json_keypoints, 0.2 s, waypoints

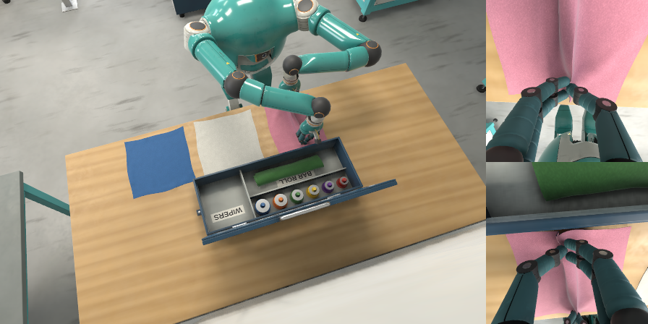R 568 90 35, 0 -5 -100, 0 -100 5, 0, tips 0 -8 146, 12 4 147, -12 5 147. L 370 80 34, 1 3 -100, -1 -100 -3, 0, tips 0 7 146, 12 -4 148, -12 -4 147. Base. Camera 1064 -298 1180, -38 9 -92, 27 96 -2
{"right": {"points": [567.8, 96.1, 154.7, 568.1, 100.2, 34.4, 568.0, 80.2, 35.4], "thumb": [0.0, -8.4, 146.4], "index": [11.5, 3.9, 147.3], "middle": [-11.5, 4.6, 147.2]}, "left": {"points": [368.6, 75.6, 153.9, 370.2, 69.7, 33.6, 370.4, 89.7, 34.3], "thumb": [0.0, 7.2, 145.9], "index": [11.5, -4.1, 147.6], "middle": [-11.5, -4.0, 147.1]}, "base": [0.0, 0.0, 0.000]}

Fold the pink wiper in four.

{"right": {"points": [567.8, 97.5, 174.0, 568.0, 101.7, 53.7, 567.9, 81.7, 54.7], "thumb": [0.0, 7.5, 138.9], "index": [11.5, -8.0, 141.9], "middle": [-11.5, -6.9, 141.8]}, "left": {"points": [368.1, 76.6, 173.0, 369.6, 70.9, 52.7, 369.8, 90.9, 53.4], "thumb": [0.0, -7.2, 139.2], "index": [11.5, 8.6, 141.8], "middle": [-11.5, 7.1, 142.2]}, "base": [-0.1, 0.0, 0.000]}
